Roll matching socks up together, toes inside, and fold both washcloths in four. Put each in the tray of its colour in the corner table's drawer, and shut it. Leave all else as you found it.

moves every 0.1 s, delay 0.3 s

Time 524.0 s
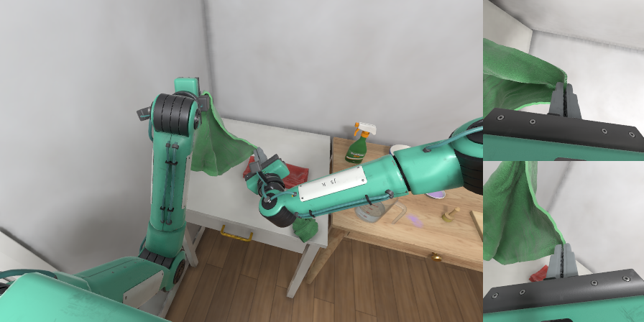C544 R512613381486505599577437515002e593554309 L469575397502531595503405531003e449640307 E516544

hold
hold
hold
hold
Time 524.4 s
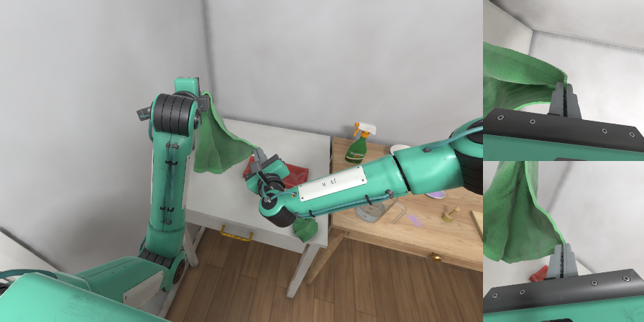C544 R512613381486505599577437515002e593554310 L469575397502532595503405531003e449640307 E516544

hold
hold
hold
hold
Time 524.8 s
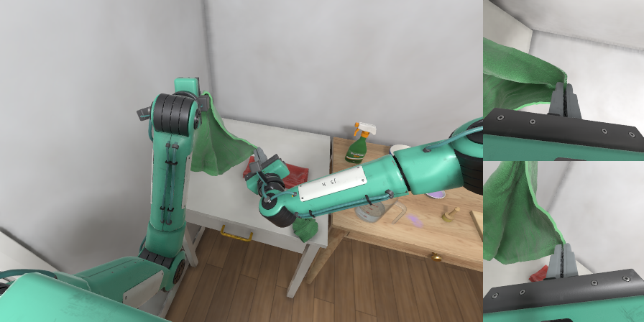C544 R512613381486505599577437515002e593554310 L469575397502532595503405531003e449640307 E516544

hold
hold
hold
hold
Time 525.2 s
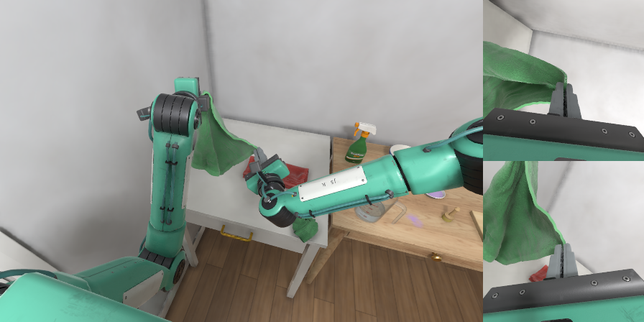C544 R512613381486505599577437515002e593554310 L469575397502532595503405531003e449640307 E516544

hold
hold
hold
hold
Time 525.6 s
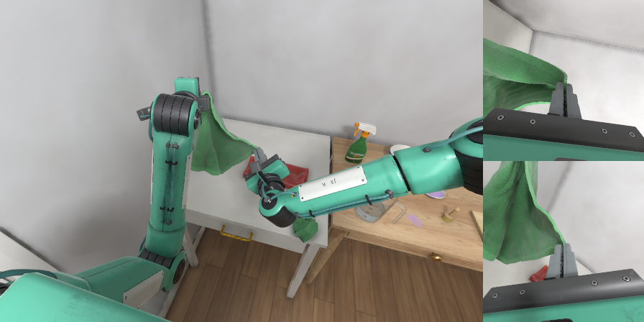C544 R512613381486505599577437515002e593554310 L469575397502532595503405531003e449640307 E516544

hold
hold
hold
hold
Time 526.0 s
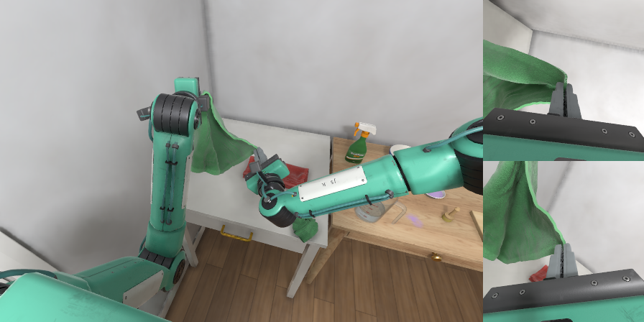C544 R512613381486505599577437515002e593554310 L469575397502532595503405531003e449640307 E516544

hold
hold
hold
hold
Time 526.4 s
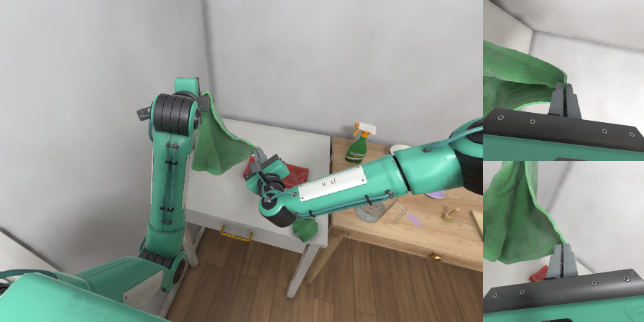C544 R512613381486505599577437515002e593554310 L469575397502532595503405531003e449640307 E516544

hold
hold
hold
hold
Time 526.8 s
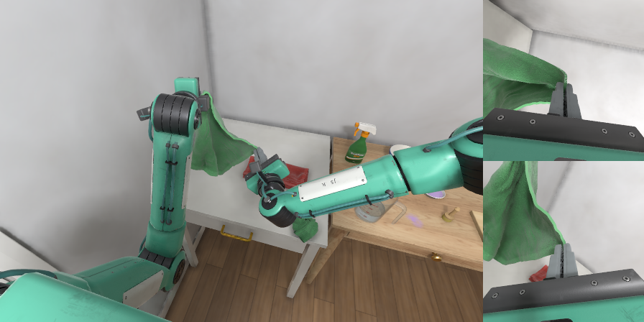C544 R512613381486505599577437515002e593554310 L469575397502532595503405531003e449640307 E516544

hold
hold
hold
hold
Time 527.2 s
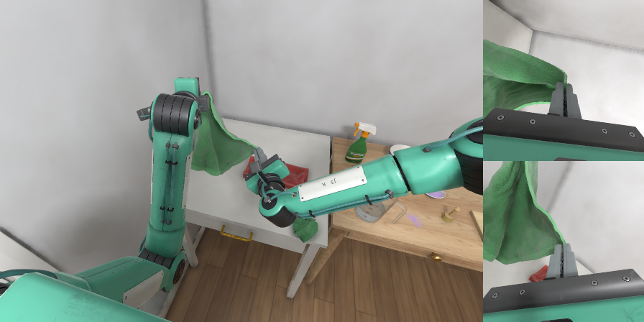C544 R512613381486505599577437515002e593554310 L469575397502532595503405531003e449640307 E516544

hold
hold
hold
hold
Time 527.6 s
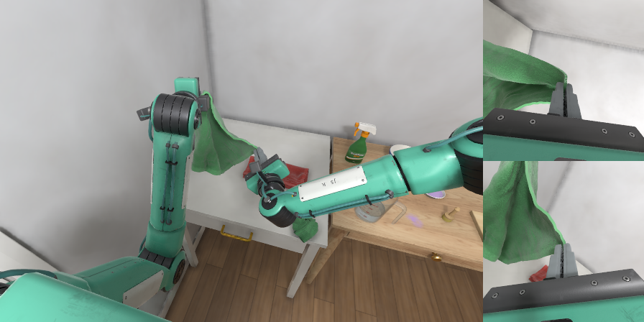C544 R512613381486505599577437515002e593554310 L469575397502532595503405531003e449640307 E516544

hold
hold
hold
hold
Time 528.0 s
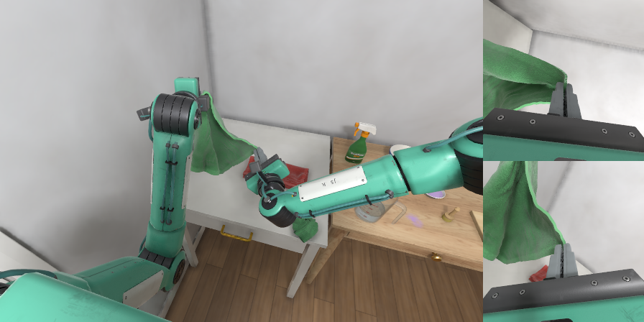C544 R512613381486505599577437515002e593554310 L469575397502532595503405531003e449640307 E516544

R497500496498499495500 L490506497499502500500
R494500493497498491500 L481514495498504500500
R491500491496498489500e496492501 L476518494498506500500
R491501490496498488500e500498500 L477518494498506500500
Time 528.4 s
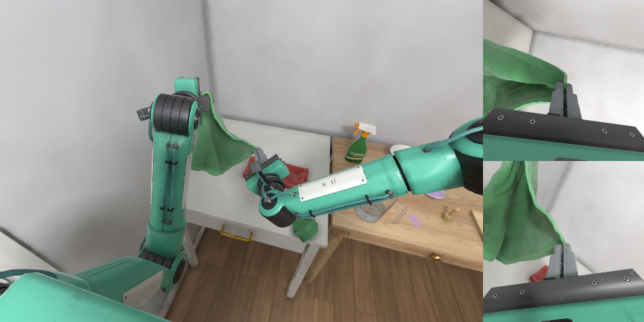C544 R512613381485506599576437515002e593554309 L469575397503532595503405532003e449640307 E516544

R493501491497498488500 L479519494497506500500
R494502491497498488500 L481521494497505500500
R494503491497497488500 L482523493497505500500
R493503491496497488500 L482523493497505501500
